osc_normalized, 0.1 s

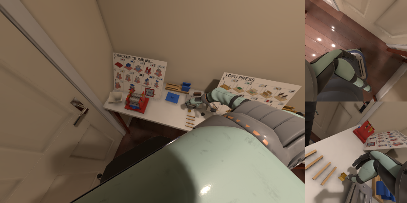R 237 -449 922, 1 0 -100, 73 68 1, 26, tips 12 20 104, 18 58 106, 3 59 106. L 159 204 618, 53 -68 -51, 27 -43 86, 81, tips 13 10 103, 18 -89 104, 3 -90 105. Base. Head -29 57. Camera 51 -35 1561, 48 -26 -84, -48 -88 0

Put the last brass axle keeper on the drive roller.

[-0.008, -0.008, -0.016, 0.000, 0.000, 0.000, 0.34, 0.000, 0.000, 0.000, 0.000, 0.000, 0.000, 0.000, 0.000, 0.000, 0.000, 0.000, 0.000, 0.000, 0.000, 0.000, -1.00, 0.000, 0.000, 0.000, 0.000, 0.000, 0.000, 0.000, 0.000, 0.000, 0.000, 0.000, 0.000, 0.000, 0.000]
